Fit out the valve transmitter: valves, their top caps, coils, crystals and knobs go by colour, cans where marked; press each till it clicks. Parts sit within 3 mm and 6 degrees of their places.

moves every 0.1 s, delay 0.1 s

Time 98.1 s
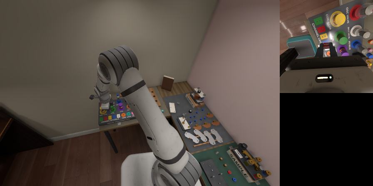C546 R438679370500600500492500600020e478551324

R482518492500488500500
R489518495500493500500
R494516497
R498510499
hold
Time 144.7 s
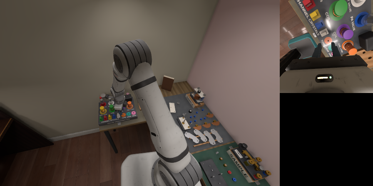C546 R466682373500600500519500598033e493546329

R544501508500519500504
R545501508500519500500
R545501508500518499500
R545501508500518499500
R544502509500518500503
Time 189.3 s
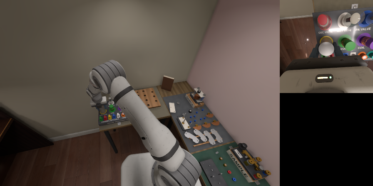C546 R422688383498600509597500522049e470564330

hold
hold
hold
hold
R500488499
R500476499
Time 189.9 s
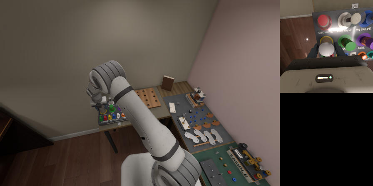C546 R422688384498600509597500523054e470565330

R500462500
R501455500500500500526
R501449499499500500500
R503450497497500500500
R509458491496501499500
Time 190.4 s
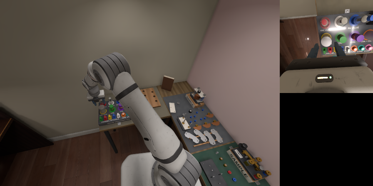C546 R423665383498600508597500523059e478551324

R515468486496501499500
R517480483496500499500
R517489482497500499500
R514495484498500499500
R512496487498500499500
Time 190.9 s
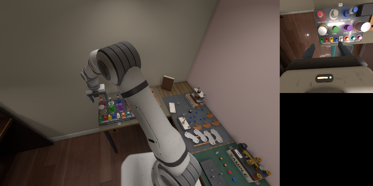C546 R430652375499600502598500522080e485542317

R507498493
hold
hold
R500500499
hold
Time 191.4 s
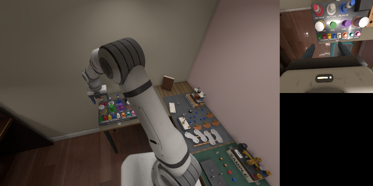C546 R433652373500600500598500522080e486541316

hold
hold
hold
hold
hold
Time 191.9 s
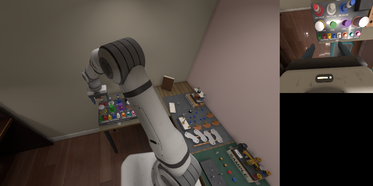C546 R433652372500600500598500522080e486541316

hold
hold
hold
hold
hold
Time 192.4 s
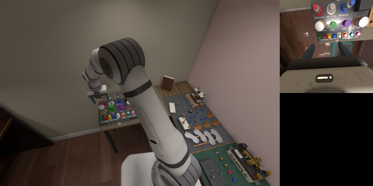C546 R433652372500600500598500522080e486541316

done
